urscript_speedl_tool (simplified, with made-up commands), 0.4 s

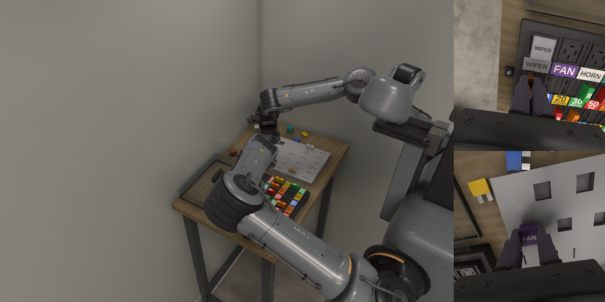R 106 903 1051, 0 100 0, 56 0 83, 27. L 21 877 728, -1 100 0, 57 0 82, 8. Base. Camera 948, -4 64 77, 100 7 0

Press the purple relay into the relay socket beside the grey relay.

right: speedl(in_tool([0.000, 0.000, 0.000, 0.00, 0.00, 0.00]), a=5)
right: rq_move(255)
left: speedl(in_tool([0.001, 0.000, 0.011, 0.00, 0.00, 0.00]), a=5)
left: rq_move(255)
set_base([0.000, 0.000, 0.000])
